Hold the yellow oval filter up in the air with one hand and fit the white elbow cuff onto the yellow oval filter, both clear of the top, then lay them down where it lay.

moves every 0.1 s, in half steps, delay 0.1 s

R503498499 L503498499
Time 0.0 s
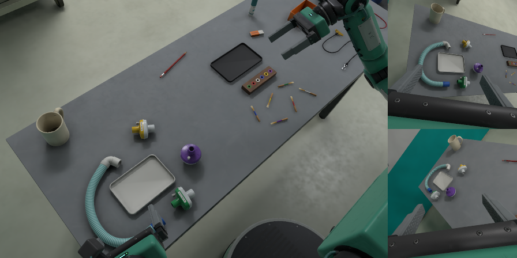C559 R571661413425558469493540591110e677695428 L480663290478567571582474550110e510695191

R493506497502500501500 L497506505499504502500
R479518492504500502500 L491518515501508503500
R459536488506500501500 L481532531500514504500
R440550481509498500500 L471546544501522507500
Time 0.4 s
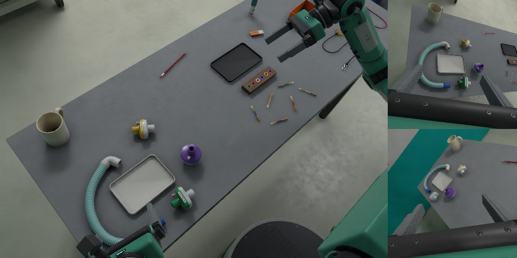C559 R567664412425558470492538592110e675696427 L478666292480567572585475547110e510695191

R429560478511498501500 L465556552501526507500
R424562478511498501500 L462562557501528507500
R424564478513498501500 L462564557501528507500
R425564476513500501500 L462564557503528508500
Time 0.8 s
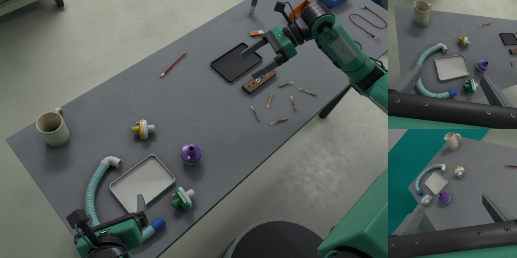C559 R553675408425560472491532594110e666701425 L471677303490566574593479532110e508694192

R425564476512500503500 L462564557502528510500
R424564478512500503460 L462562557502528510460
R424564478513498501460 L462562557502528510460e470528563
R424564478513498501460 L461562559503528508460e473546580
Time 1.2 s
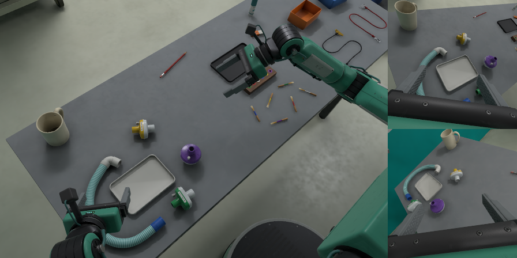C559 R536690403425562477490523597110e655706421 L462691315502565576598485511097e502692198

R424564478511500501473 L463564560501528507480e475546587
R424564478511500501500 L464562558500528509500e478542589
R426564479512498503500 L465562556502528510500
R426564479512498503500 L467562555502528510500
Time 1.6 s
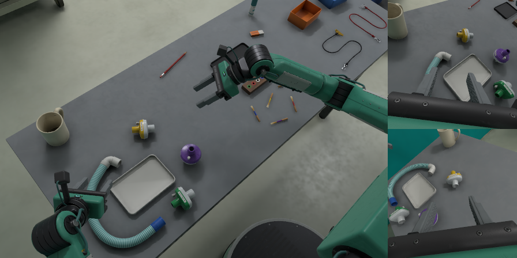C559 R517706397425564482488514598062e643710415 L452707329516565574599491487056e497701216

R430564480513500501500 L473564553500526509500
R432564481511500501500 L475564553500524509500
R437564484510500502500 L482564549501524507500
R442564486510500502500 L488564545499522506500
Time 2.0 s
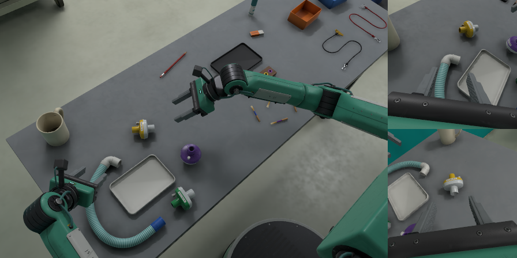C559 R501721393425564486486505599062e632713408 L445722341527566570594497467056e494706234

R456556490508500502500 L496554536499516506500
R471542495 L505540522500510504500
R487526499502500501500 L508522511500506504500
R498508499502500501500
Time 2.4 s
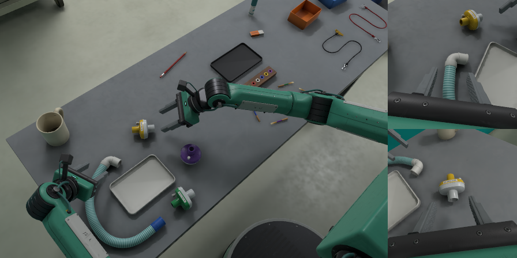C559 R492732391424564489486501599062e625715402 L445733347533567567590499457056e494708246

hold
hold
hold
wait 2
R504496500 L504494500
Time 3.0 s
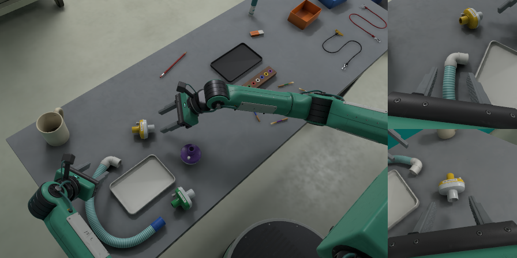C559 R492733391424564489486500599062e625715402 L445734348532567567590500456056e494708246

hold
hold
hold
R496510498500500500488 L505506504500498500494
R490524498 L508514511501496498500
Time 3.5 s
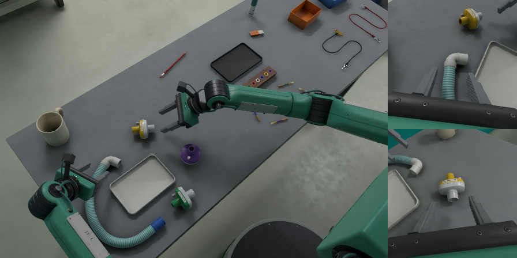C559 R492732391424564489486500599062e625715402 L445733348532567567590500456056e494708246

R482534496 L511522518501496498500
R478538494 L511526523500496500500
R478536494 L512524521
R479528497 L511520518
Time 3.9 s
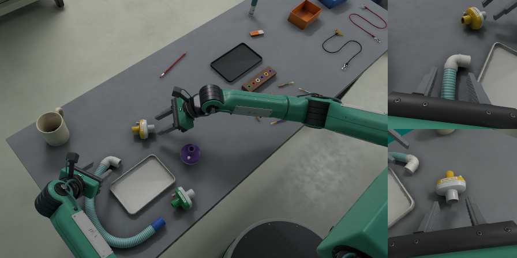C559 R488739390424564489486500599050e622716399 L446738351531567568591499459050e495710248

R484518497 L509514513
R490512498 L508510511
R495508497 L506506507
R496504498 L505502504
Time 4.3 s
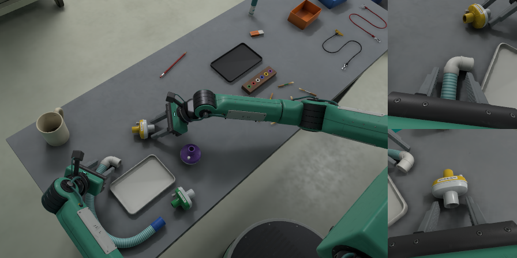C559 R484745390424564489486500599050e619716396 L448742354531567568591499459050e496712250

hold
hold
R502498501500500500460 L502498501500498500460
R502498501500500500460 L502498501500498500460
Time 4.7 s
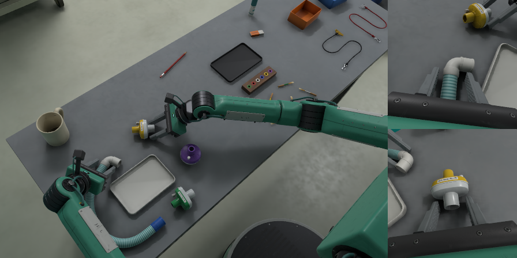C559 R483746390424564489486500599050e618716395 L448743355531567568591500459050e496712251

R503498499500500500460 L503496499502500501460
R504498497500500500475 L503496499500500500471
R503498499 L503496499500500500500
hold
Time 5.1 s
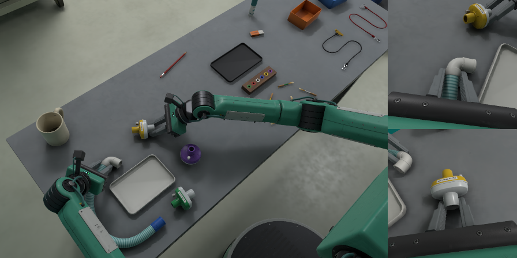C559 R483746390424564489486500599024e618716395 L448743355530567568592499460028e496712251

hold
hold
hold
hold
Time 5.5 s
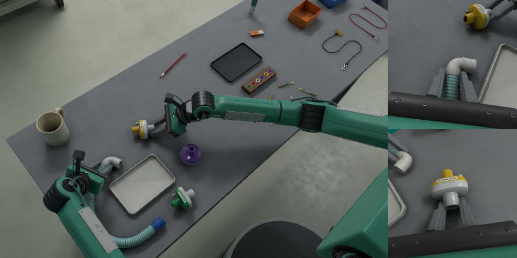C559 R483746390424564489486500599024e618716395 L448743355530566568591500460028e496712251

hold
R503486499 L504480506499498502500
R501472498500502500500e493498497 L501462516499494502500e498496514
R500458496500506500500 L498444532500488500500
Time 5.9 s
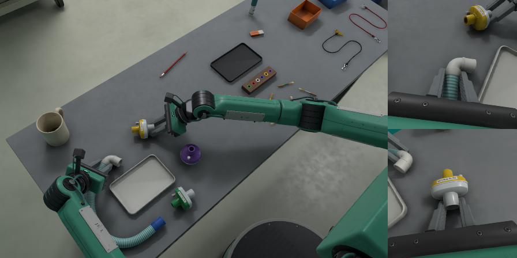C559 R483744390424564490486500599024e618716395 L448740356529567568592500461028e496712251

R499450493500508500500 L498438552500480500500
R495442491500512500500 L492438569499474502500
R493444486500516500500 L489446581499472502500
R492454485500520500500 L493454581499470502500
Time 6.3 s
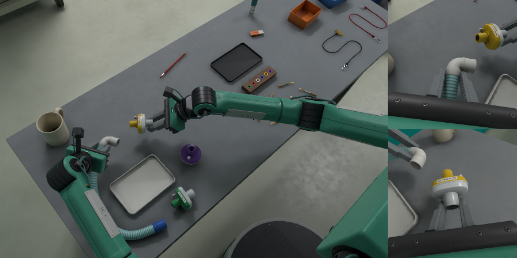C559 R482735389424565494492500600024e616714395 L447730366520567571596500473028e494709256

R493466486499518502500 L501462569499470502500
R496478489499514502500 L515474544501478503500
R498486490500510500500 L523484522502486501500
R501492494 L519494507
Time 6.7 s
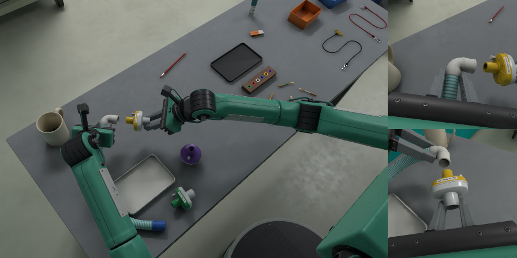C559 R480728386423564504505500600024e612714393 L446722381505568573600501493028e494707265

L509496500500498500500
R502498501
hold
L504498500
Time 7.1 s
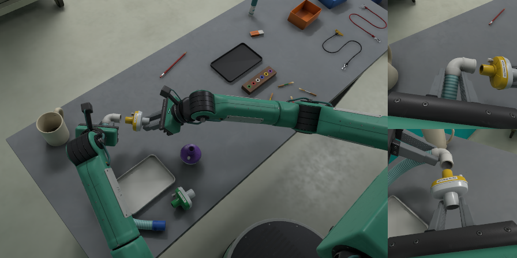C559 R480727385424565505507500600024e612714392 L448722382503567574600501496028e494708264

L511500496
L517502492
L519500493
L517498497
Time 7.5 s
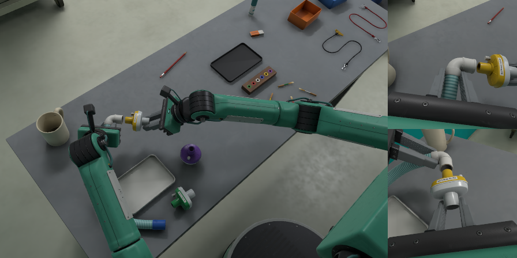C559 R480727385424565505507500600024e612713392 L450722381503567574600501496028e495709263

L515496500
L515498500
L518498500
L521496499
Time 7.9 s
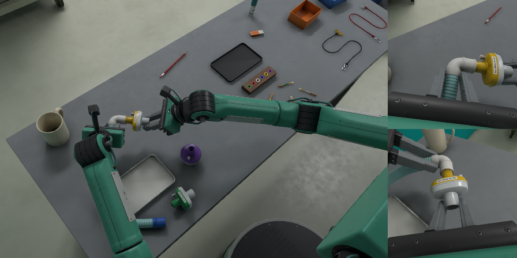C559 R480727385424565505507500600024e612713392 L453722381503567574600500496028e495710261

L522498499500502500500
L525498503499506497500e507508510
L528498506500512496500
L527498508500514496500
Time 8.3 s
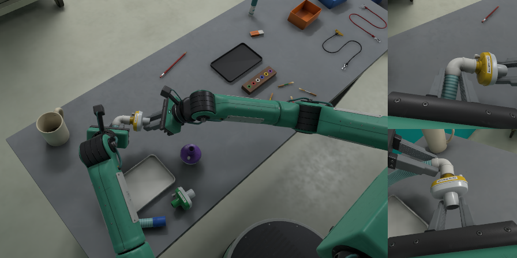C559 R480727385424565505507500600024e612714392 L456722381504568574600500495028e496711261

L532498508500514496500
L533498509500514496500
L534498512500518496500
L532498511501520494500
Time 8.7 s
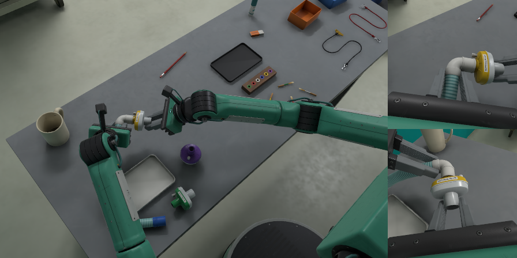C559 R481727386424565506508500600024e613714392 L459723382508568573599500490028e496711262

L532498508501512494500
L531498504500504496500
hold
L524500505502508496500
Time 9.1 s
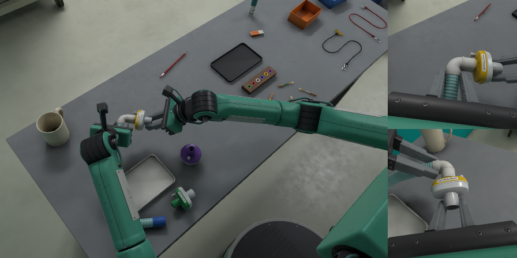C559 R482727386424565506508500600024e613714393 L460722382508568573599500489028e496711262

L514500502502504496500
L505498498501496498500
L498496495502490501500
L493496492501488503500
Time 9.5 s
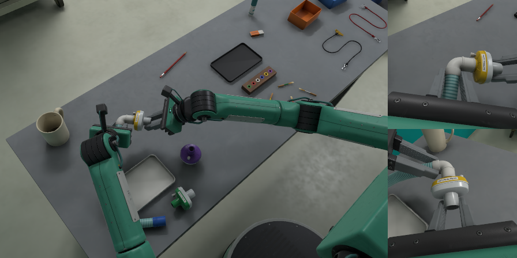C559 R481727386424565505507500600024e612714393 L459722381506568573600500492028e496711261

L492496494501488503500
L492498494
L495498497
L498498499
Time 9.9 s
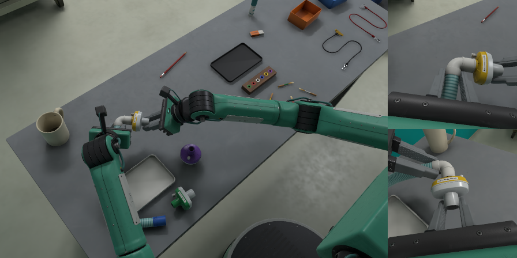C559 R479727385424565504506500600024e611713392 L457722380502567574600501497028e496712259

L502498501500498500500
L506498501500500500500
hold
L504498500500500500500
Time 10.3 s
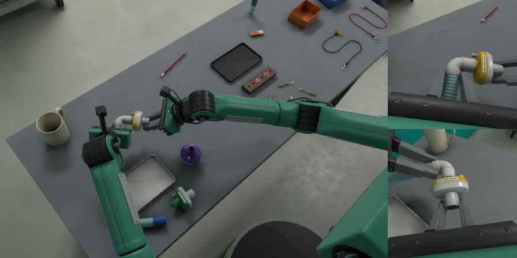C559 R480727385424565505506500600024e611713392 L458722380503567574600500496028e496712260

hold
hold
L503498499500500500518
hold
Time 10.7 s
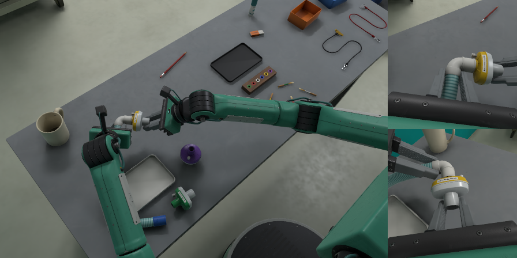C559 R480727385424565505506500600024e612713392 L458722380503567574600500496028e496712260

hold
hold
hold
hold
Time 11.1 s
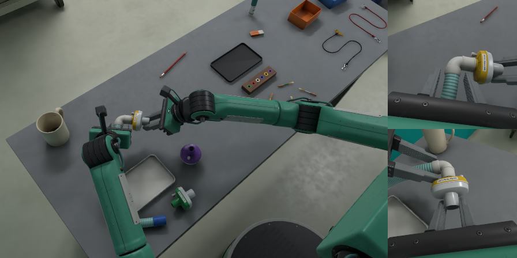C559 R480727385424565505507500600024e611713392 L458723380503567574600500496046e496712260

L501494498
L502484486
R504500500 L501470470499498502500
R508510502499504497500 L498458453500492500500
R511524505500506491500 L496452443500484500524
